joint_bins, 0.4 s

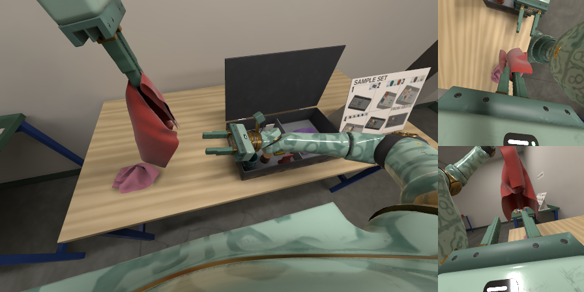R joints 49 53 -79 112 -4 45 -145, 365 -46 273, 3 97 22, 100 -3 0, 45. L joints 130 27 -96 99 -88 106 -53, 405 66 462, 0 -14 -99, -100 2 0, 9. Torso joints 380. Base. Head -14 55. Camera 122 -17 606, 56 -14 -82, -24 -97 0

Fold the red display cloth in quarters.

115 116 135 126 132 129 116 104 138 124 129 114 131 142 115 12 128 128 128 128 128 128
